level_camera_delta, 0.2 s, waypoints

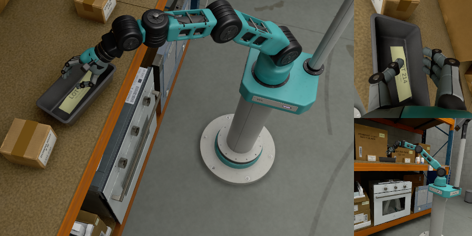R -289 911 602, -75 61 -26, -65 -57 51, 32, tips 0 -24 122, 19 22 123, 0 23 123, -19 23 124. Camera 2175, 2 89 46, 100 -2 0

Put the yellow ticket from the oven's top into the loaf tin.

R530473510500500500501t500500500i500500500m500500500r500499500
